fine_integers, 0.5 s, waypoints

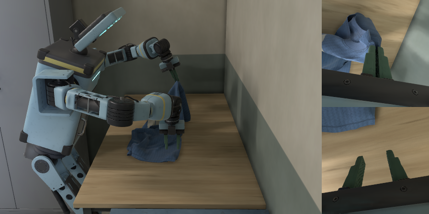R 511 -190 113, 0 0 -100, 100 -2 0, 41. L 537 314 288, 39 -1 -92, 92 -1 39, 3. Base. Camera 529 -1630 831, -4 94 -34, 100 3 -3
51055,-19046,11311,22464,21954,-7,4109,53689,31412,28781,20171,19838,3950,268,0,0,0

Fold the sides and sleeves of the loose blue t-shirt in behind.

51055,-16574,8922,22468,21936,-23,4109,53688,31405,28785,20178,19840,3941,211,18,-2,-1
